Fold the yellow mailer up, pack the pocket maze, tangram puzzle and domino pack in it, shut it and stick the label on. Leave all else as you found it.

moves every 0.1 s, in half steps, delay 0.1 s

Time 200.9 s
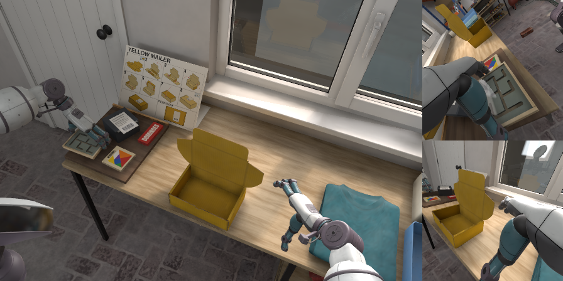C549 R565742378456587522500475597119t521455630i530659631m505660632e573688231 L380768480503600507408500538119t521525645i530358646m506359646e296698401

hold
L503452498e494478502
L514412492e488464501
L547410480
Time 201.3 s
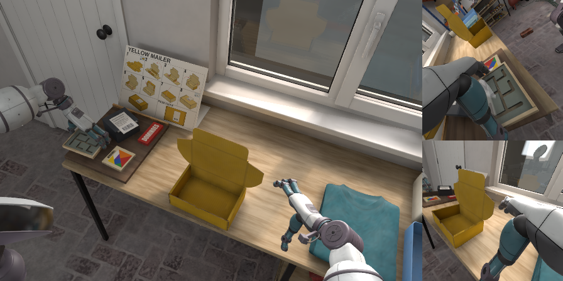C549 R565742378456587522500475597119t521455630i530659631m505660632e573688231 L381766480502600506408500538119t521525645i530359646m506359646e295697401

L581448463498502501500
L604478457498504501500
L608492456500504500500e534506520
L607500454e534504520
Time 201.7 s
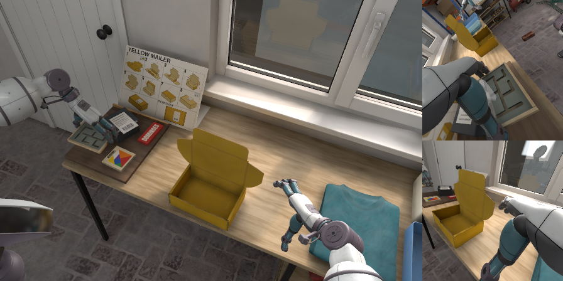C549 R565742377456587522500475597119t521455630i530659631m505660632e573688231 L395752474502600507408499539119t521525645i530359646m506359646e298694403

L606498453502504499500
L607500450
L608498452499504498500
L609500453499504498500e554510525
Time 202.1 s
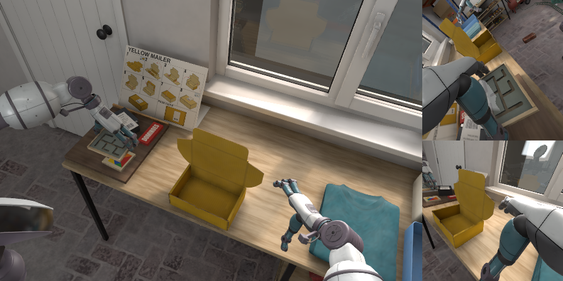C549 R564742378456587522500475597119t521455630i530659631m505660632e573688231 L416752464502600507409499541119t521525645i530359646m506359646e306696408

L609500453e561506528
L608498452502504499500e563506527
L608498452502504499500e566510525
L608500452500504500500e572512523
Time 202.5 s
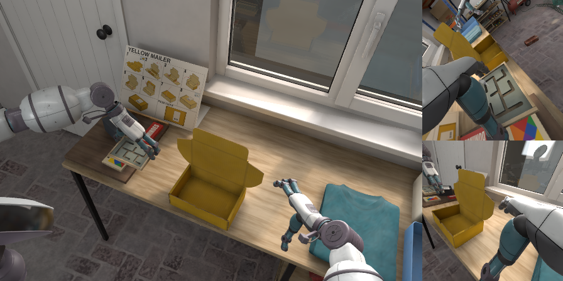C549 R565742378456587522500475597119t521455630i530659631m505660632e573688231 L439752454503600506410499544119t521525645i530359646m506359646e319698413

L608502452e577512522
L609504453t500487504i499509503m501502501e577510519
L608506452e579510518
L608506452502502499500e581510514
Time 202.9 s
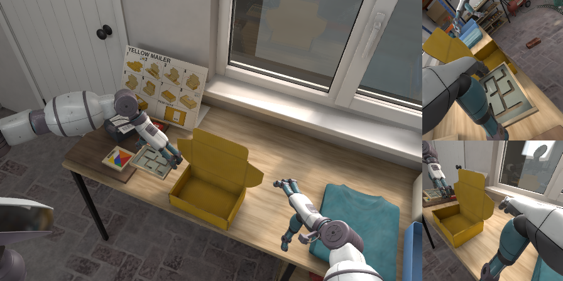C549 R565742378456587522500475597119t521455630i530659631m505660632e573688231 L461753444502600506411499545119t521525645i530358646m506358646e334700418

L607510450e584510512
L608508452e586508508
L606510453e587508505
L606508453e590508503
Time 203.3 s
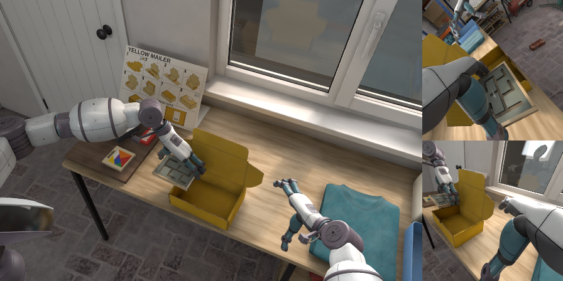C549 R565742378456587522500475597119t521455630i530659631m505660632e573688231 L483755434502600506411499546119t521524645i530358646m506358646e353701420

L604512454e589508499
L593528459e580516493
L576546469e567524487
L545568483e539534485
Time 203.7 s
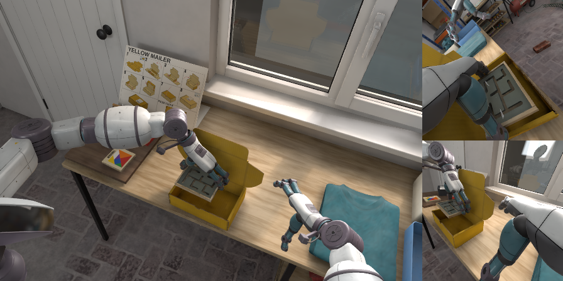C549 R565742378456587522500475597119t521455630i530659631m505660632e573688231 L504758424502600506411499546119t521524645i530358646m506358646e372703420

L519576496e517538486
L501584504500500497500e502542486
L499580506e502540486
L500562503
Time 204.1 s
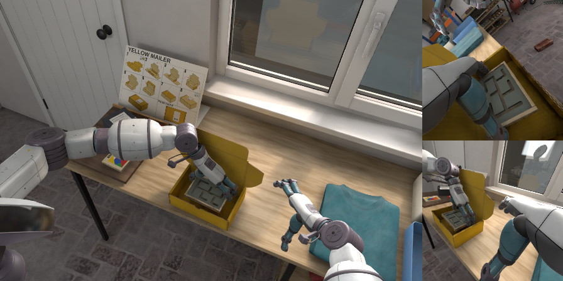C549 R565742378456587522500475597119t521455630i530659631m505660632e573688231 L510773422502600505411500546119t521524645i530358646m506358646e378711417

L500544500t500490504i499508503m500502501
L500520500t500497501i500503501m500501500
Lt500501500i500499500m500500499
L498504501501500502500t499500499i500499499m500499499
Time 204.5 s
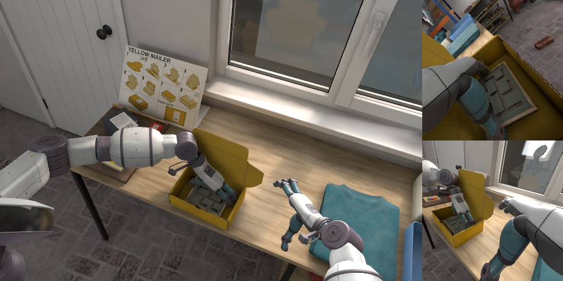C549 R565742378456587522500475597119t521455630i530659631m505660632e573688231 L511783422504600506411501546119t521525645i530358645m506358646e378716415

Lt502501499m500499499
Lt503502498i500500499m500499499
Lt499503499i500497498m500497498
Lt496508496i500494495m500493495
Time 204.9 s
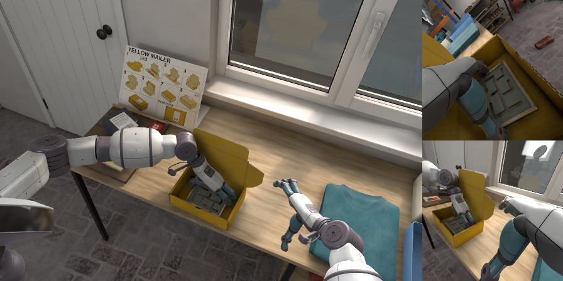C549 R565742378456587522500475597119t521455630i530659631m505660632e573688231 L510783422504600506411501546119t522526644i530356644m506356644e378716415

Lt498506497m500492495
Lt500505498i500497498m500496498
Lt502503499
hold
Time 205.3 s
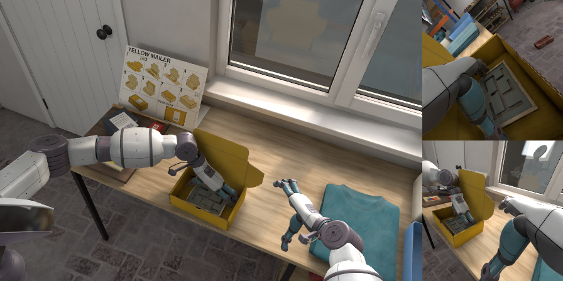C549 R565742378456587522500475597119t521455630i530659631m505660632e573688231 L510783422503600506411500546119t521532641i530350640m506349640e378716415

hold
hold
L490458490t500499500i500501500
L481418479t500496502i499503502m500501501e468460517
L471392476t500498500i500502501e459448521
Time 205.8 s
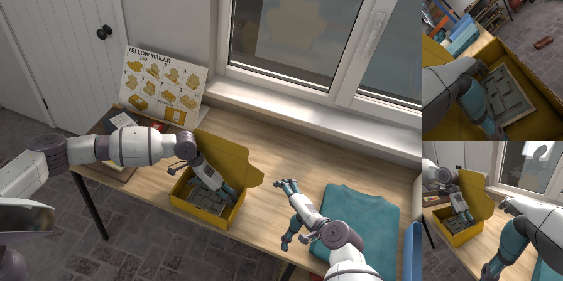C549 R565742378456587522500475597119t521455630i530659631m505660632e573688231 L509778421503600506411500546119t522534640i530351640m506349640e377715416

L462402478500500500500t500496502i500504504m500505504e455452519
L442424497t500498501i500504504
L421448519t500497502i500505504m499505504
L404476538500500500500t500496503i500504503m499505504
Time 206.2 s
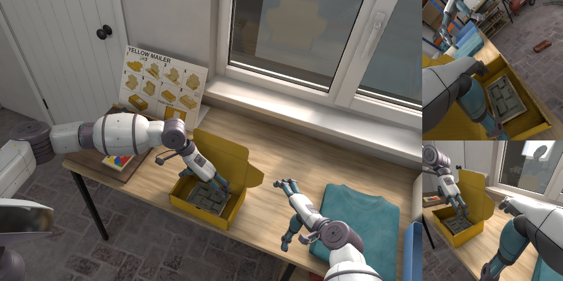C549 R565742377456587522500475597119t521455630i530659631m505660632e573688231 L500760419503600507411500546119t522530642i530355644m506354644e368705420

L399492544t500499501i500504503m500505504e407492497
L398502547t500499500i500503502m500504503e408492494
L400502545t500498500i500504502m500504502e413492490
L400504545500500500500t500496503m500503502e412494486
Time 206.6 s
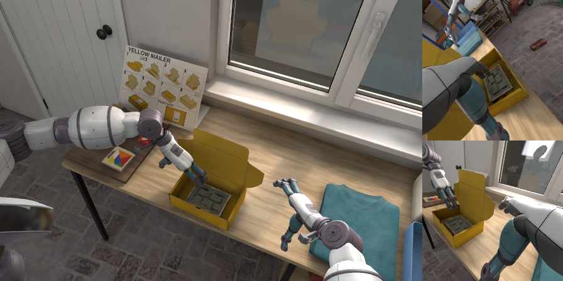C549 R564742378456587522500475597119t521455630i530659631m505660632e573688231 L479758428504600508411500546119t522527644i530360648m506359648e349703420

L401500547i500504502m500504502e415492484
L400500548t500496503i500503502m500503502e421492482
L401498547500500500500i500504502m500504502e425490479
L402496549t500494503i500503502e429488479
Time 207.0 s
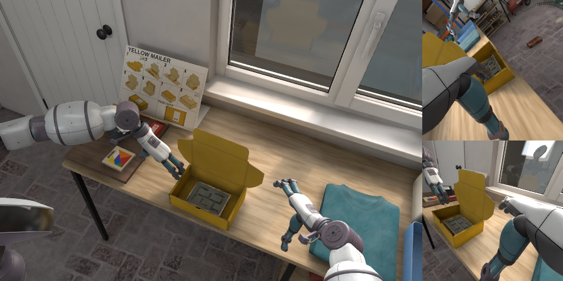C549 R565742378456587522500475597119t521455630i530659631m505660632e573688231 L459758438505599509411500546119t521523647i530364650m506363651e331702416

L403494550498500501500t500495502i500502501m500501500e437486480
L403492553t500499500m500501500
L406490554498500504500t500497501i500503502m500504502
L406490554497500502500t500497502i500504502
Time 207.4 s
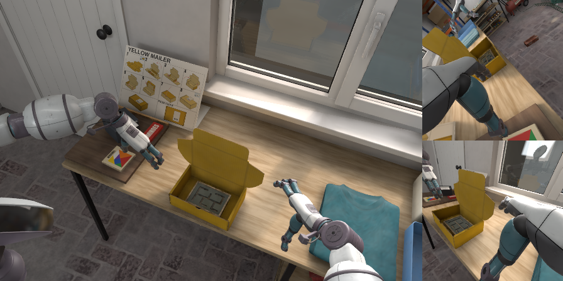C549 R565742378456587522500475597119t521455630i530659631m505660632e573688231 L439756449505599509411501546119t521519649i530366651m506366652e317699412

L407490553497500502500i500505502m500504502e461482486
L407494553497500502500t500496502i500504501m500504501
L415500550i500499500m500499500
L439528535t500494502i500502501m500501501
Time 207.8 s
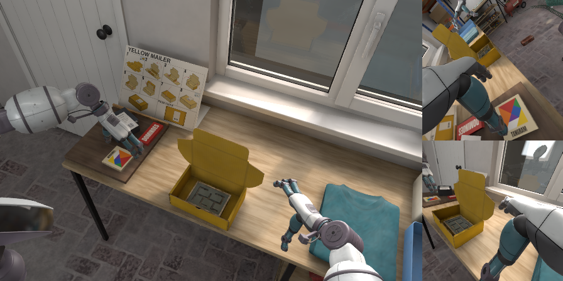C549 R565742378456587522500475597119t521455630i530659631m505660632e573688231 L420755460504600507411501546119t521515651i530371654m506371654e308697408

L466548521500500503500t501500500i500499499
L489540508t501500500i501500500m500499500
Lt500501500i500500501m500501500
Lt500499500
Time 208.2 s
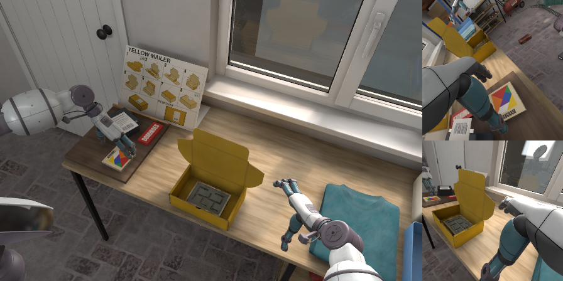C549 R565742378456587522500475597119t521455630i530659631m505660632e573688231 L413762464503600506411500546119t522513652i530370653m506370654e305699407

hold
hold
hold
L500530497e503506500
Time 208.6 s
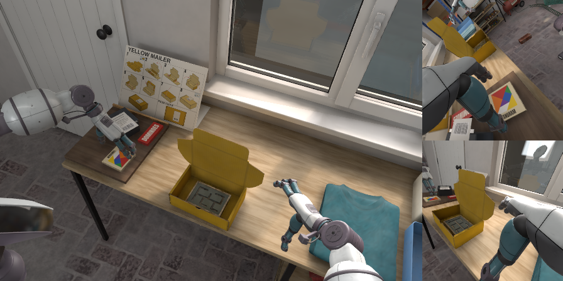C549 R565742378456587522500475597119t521455630i530659631m505660632e573688231 L413761463503600507411500546119t522512652i530373654m506371655e305699407

L498558494500502500500e503514498
L497568492
L499554498
L500544497
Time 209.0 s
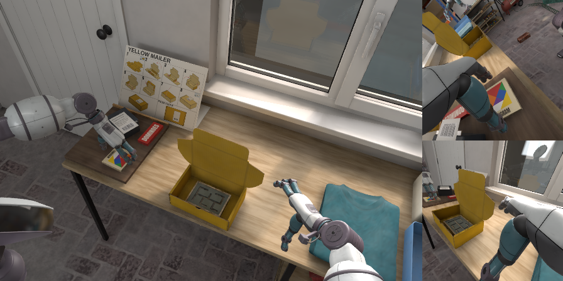C549 R565742378456587522500475597119t521455630i530659631m505660632e573688231 L413772463503600507412500547119t522512652i530373654m506371655e306701406

L502530499
L502516499
hold
hold
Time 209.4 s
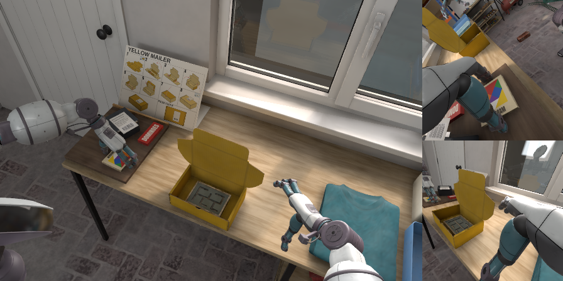C549 R565742378456587522500475597119t521455630i530659631m505660632e573688231 L413777462504600507412500547119t522512652i530373654m506372654e307704406

Lt500494501i500501500m500502500
L500504500t500490501i500504500m500506500
Lt499488501i500507500m500509500
Lt499489500i500507499m500512500
Lt499502500m500513501
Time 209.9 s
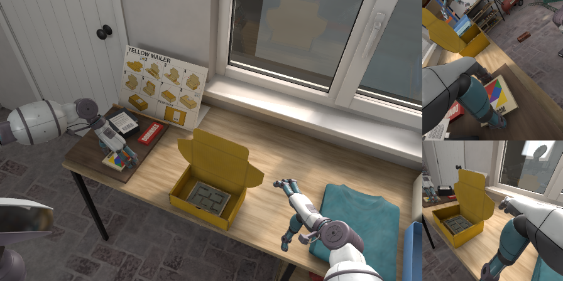C549 R565742377456587522500475597119t521455630i530659631m505660632e573688231 L414777462504600506412501547106t522503653i530377656m506375654e307704406

Lt500505500i500509500m500506501
Lm500500501
Li500507500m500499500
Lt500496501i500503501m500501500
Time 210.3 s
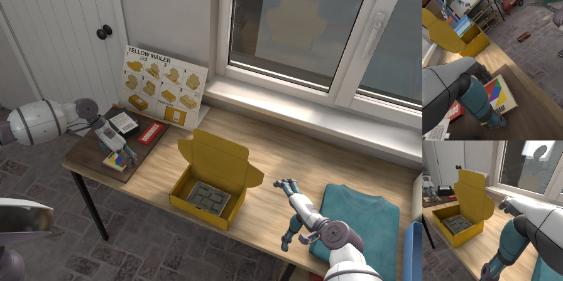C549 R565742377456587522500475597119t521455630i530659631m505660632e573688231 L414777462504600506412501547102t521504653i530383654m506382655e307704406

Lt500489501i500507501m500504500
Lt500482502i500511502m500507500
Lt500483501i500514501m500506500
Lm500507500
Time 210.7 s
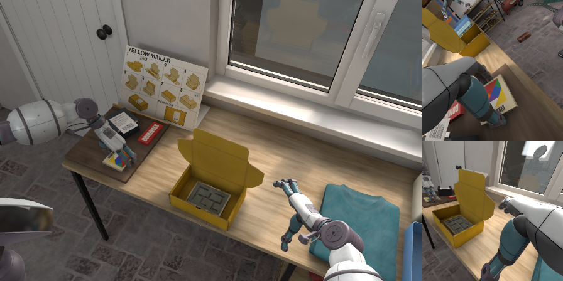C549 R565742378456587522500475597119t521455630i530659631m505660632e573688231 L413777462504600506411501547096t521499654i529383655m506383655e307704406

Li500514501
L498504501t501485501
L498500501m500506500
L498492501
L498474501
L500456500
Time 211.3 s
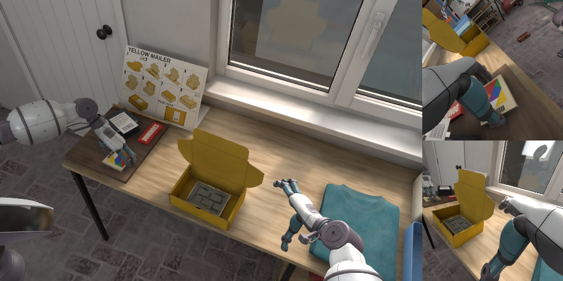C549 R565742378456587522500475597119t521455630i530659631m505660632e573688231 L413776462503600506412500547095t522500654i530385655m506384655e307704406

L500446500e493474505
L499450498
L500466500
hold
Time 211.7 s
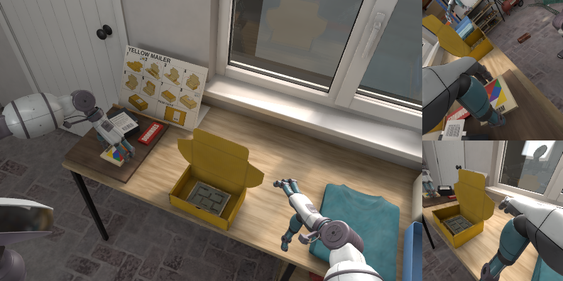C549 R565742378456587522500475597119t521455630i530659631m505660632e573688231 L413766462503600507412500547095t522500654i530385655m506384655e305700406

hold
hold
L505458497
L518420490
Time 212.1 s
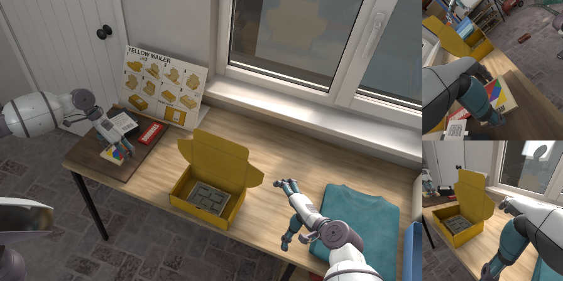C549 R565742378456587522500475597119t521455630i530659631m505660632e573688231 L413765462503600506412500547095t522500654i530385655m506384655e305699406

L546422475e512474514
L575460457e531490520
L594486449e542502522
L598496448e547508521
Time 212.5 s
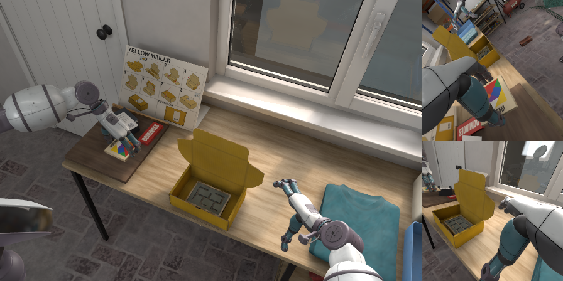C549 R564742377456587522500475597119t521455630i530659631m505660632e573688231 L424752456503600507412500547095t522500654i530385655m506384655e308696409

L596500445500498500500e549510522
L596500445e552510522
L596500445e557510521
L598502448e564510521
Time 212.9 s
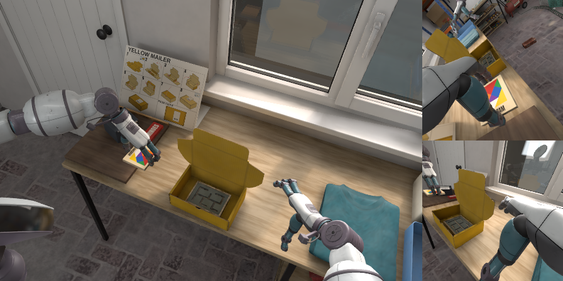C549 R564742378456587522500475597119t521455630i530659631m505660632e573688231 L444752445502600506411499546095t522500654i530385655m506384655e318697413

L598504451e568510521
L599506453e571512518
L599506453e576512518
L599508453502500499500e579512515
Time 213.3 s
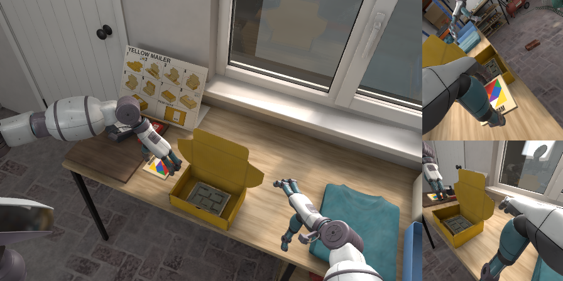C549 R565742378456587522500475597119t521455630i530659631m505660632e573688231 L464753435502600506411500546095t522500654i530385655m506384655e332699417

L599510453e580512513
L601508456e583508510
L600508455e586508508
L600510455e588508504
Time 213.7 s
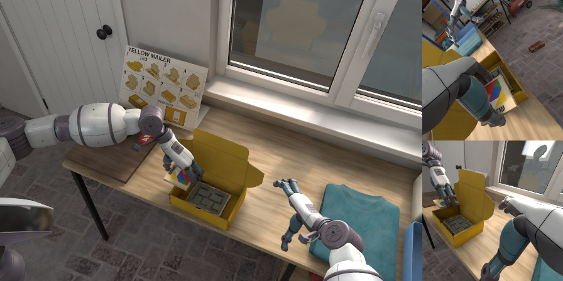C549 R565742378456587522500475597119t521455630i530659631m505660632e573688231 L485755425502600506411499546095t522500654i530385655m506384655e350701420

L598514456e588510500
L593522459e581516494
L567544470502500499500e562524491
L540562487e534530489
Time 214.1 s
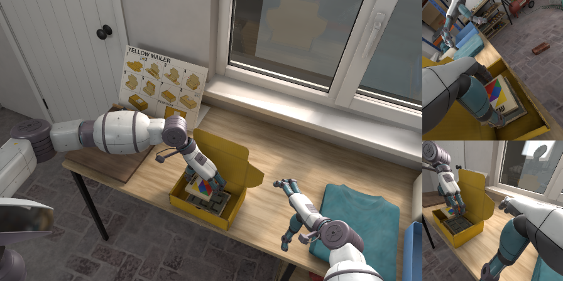C549 R565742378456587522500475597119t521455630i530659631m505660632e573688231 L504759416502600505411500546095t522500654i530385655m506384655e369703420

L514572500e514534488
L503570505500500497500e504536488
L500558503e500530490
L500540500t500488501i500510501m500504500
